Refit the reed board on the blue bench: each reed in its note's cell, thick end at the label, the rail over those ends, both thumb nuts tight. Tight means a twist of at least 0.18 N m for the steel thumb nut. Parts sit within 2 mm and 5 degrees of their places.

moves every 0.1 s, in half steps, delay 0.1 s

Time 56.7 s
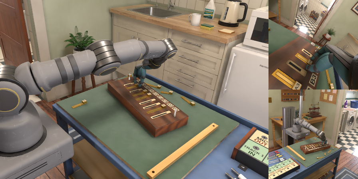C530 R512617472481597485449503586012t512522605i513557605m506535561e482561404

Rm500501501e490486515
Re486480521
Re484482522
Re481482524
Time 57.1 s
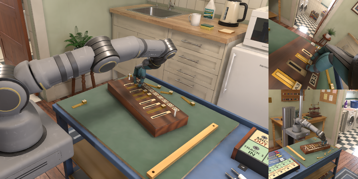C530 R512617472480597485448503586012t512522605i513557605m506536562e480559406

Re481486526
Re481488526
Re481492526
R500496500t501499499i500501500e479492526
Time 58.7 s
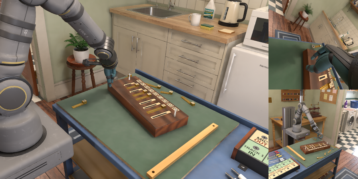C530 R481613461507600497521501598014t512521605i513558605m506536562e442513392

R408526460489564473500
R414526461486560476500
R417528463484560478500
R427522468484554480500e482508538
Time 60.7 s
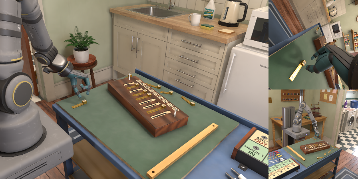C530 R456622451523594475574500567014t512521605i513558605m506536562e429513398

R502538498
R505530494
R505520494
R504512496
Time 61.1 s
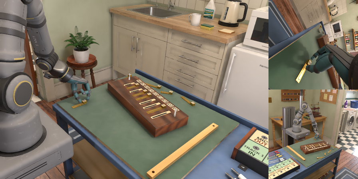C530 R456627450523594474574500567014t512521605i513558605m506536562e430515402

hold
hold
Rt501504500i500498500
Rt501506500i500496500
Ri500496500
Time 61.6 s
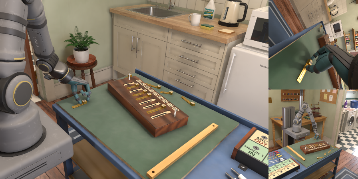C530 R456628450523594474574500567013t512522605i513557605m506536562e431515403

Rt501506500i500495500
Rt501507499i500495500
Ri500495500
Rt502505500i500500499
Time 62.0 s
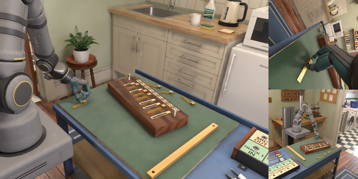C530 R456628450523594474574500567007t511526605i513553606m506536562e431515403

Rt502505499i501495499
Rt502508498i501492498m500500498
Ri501492498m500500497
Rt502509498i501491498
Rm500500497
Ri501492498
Rm500500497
hold
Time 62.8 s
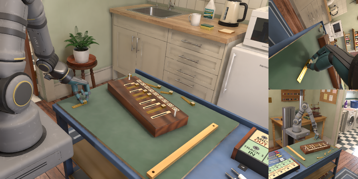C530 R456628450523594475574500567004t511527605i513551606m506537557e431515403

R506492501
R512476501m500500498
R533458508498502498500
R563444515497504494500t501507498i501494498
R594442524495506491500t501506498i501495498m500500501
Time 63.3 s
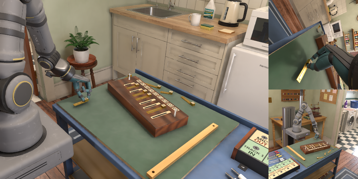C530 R459624451523594474575500567005t512527605i513551606m506537555e430514400

R619446531495506489500
R633456536493508487500m500500502
R641466537493508487500
R645474538492508485500i501494498
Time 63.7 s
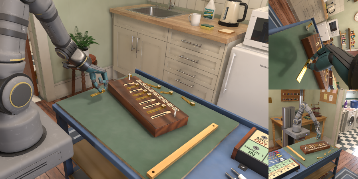C530 R478615456528591470577498564005t512527605i513552605m506537556e433514399

R647482538492508485500t501507498i501493498
R643490537494506485500t501508498i501492498m500500499
R633498536493506487500t501509498
R611504530495506489500m500501498
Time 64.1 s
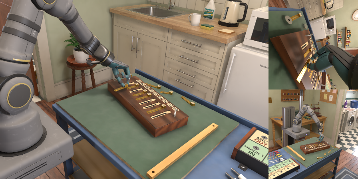C530 R504612463533587464580494560005t512527605i513551606m506537556e443520408

R584512523495504491500
R555512514
R527510507498500496500
Rt501507498
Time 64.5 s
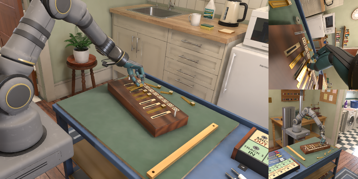C530 R515614466536585461581493559005t512528605i513552606m506538555e449526413

Rt501505498i501494498m500499501
hold
Rt500506499m500499502
hold
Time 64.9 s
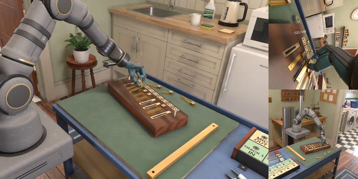C530 R516614466536585461581492559005t512527605i513551605m506537556e449526413

hold
hold
R500498498
hold
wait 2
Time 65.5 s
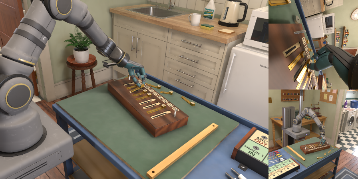C530 R515614466536585461581492559005t512527605i513551605m506537557e448526413

R500506498
R500512500
R500514500500510500500
R500510502500518500500
R500504504500526502500
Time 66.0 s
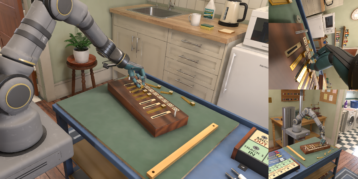C530 R515616466535585460582492557005t511527605i513551605m506537557e449527415

R498504504500526502500
R498502502500518504500
R498502500502508504500
R500502498505500509500
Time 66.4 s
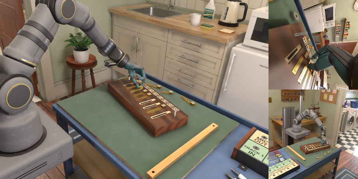C530 R515617466529585456589494546005t511527605i513551605m506537557e450530417

R502502496511496513500
R505502494518492518500
R505500492522490518500t501505499i500496499
R505498494519492514500t500501500i500498500
